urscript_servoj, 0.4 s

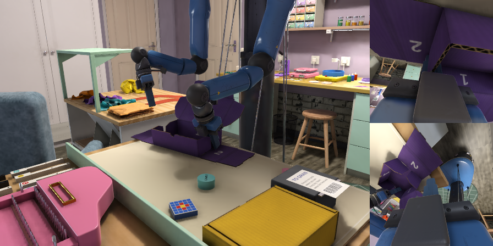R joints 18 -5 114 22 -110 21, 418 -238 131, 7 35 -94, -52 -79 -33, 0. L joints -12 17 69 6 -109 13, 445 117 29, -43 0 -90, 0 -100 0, 6. Torso joints 734. Base. Camera 1289 713 423, -72 -63 -29, -65 76 -3
servoj([0.3180, -0.0817, 1.9940, 0.3870, -1.9153, 0.3733]) # right
rq_move(255) # right
servoj([-0.2172, 0.2924, 1.1956, 0.0961, -1.9022, 0.2343]) # left
rq_move(238) # left
set_torso([0.734])
set_base([0.000, 0.000, 0.0000])

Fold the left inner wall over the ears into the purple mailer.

servoj([0.2271, -0.0096, 1.8725, 0.2097, -1.8683, 0.1399]) # right
rq_move(254) # right
servoj([-0.2183, 0.2973, 1.1698, 0.0971, -1.8927, 0.2355]) # left
rq_move(251) # left
set_base([0.000, 0.000, -0.0002])
